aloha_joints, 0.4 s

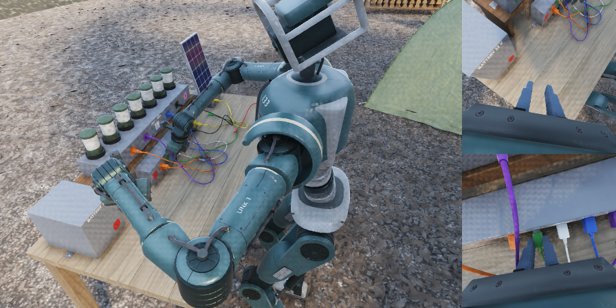R joints 82 24 -108 88 60 -61 76, 543 -93 43, 37 0 -93, 0 -100 0, 17. L joints 80 83 -77 114 106 -70 -36, 415 309 223, 21 -42 -88, -91 -42 -1, 25. Torso joints 419. Base. Camera -33 760 813, 28 -75 -61, -95 -31 -5
[1.404, 1.450, -1.352, 1.993, 1.850, -1.221, -0.635, 0.23, 1.431, 0.425, -1.885, 1.537, 1.051, -1.072, 1.325, 0.15, 0.419, 0.000, 0.000, 0.000]

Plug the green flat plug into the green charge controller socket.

[1.404, 1.441, -1.352, 1.981, 1.851, -1.224, -0.638, 0.23, 1.426, 0.393, -1.883, 1.454, 1.043, -1.038, 1.293, 0.00, 0.418, 0.000, 0.000, 0.000]
